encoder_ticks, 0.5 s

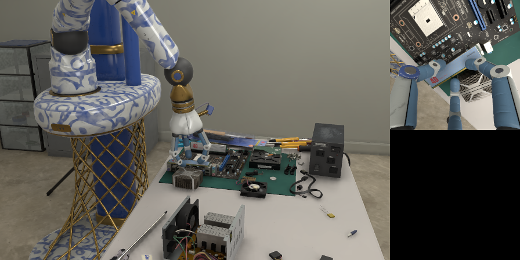R joints -40 50 33 113 -40 27 76, 190 404 48, -12 7 -99, 91 41 -8, 37, tips 0 -26 147, 25 14 146, -22 13 147. Torso joints 469. Camera 1198 653 497, -92 -21 -33, -22 98 -1
1591,2613,2428,3339,1598,2355,2909,37,0,-26,147,25,14,146,-22,13,147,469

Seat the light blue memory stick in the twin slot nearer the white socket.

1595,2600,2435,3349,1605,2358,2908,37,0,-26,147,23,14,147,-23,13,147,469
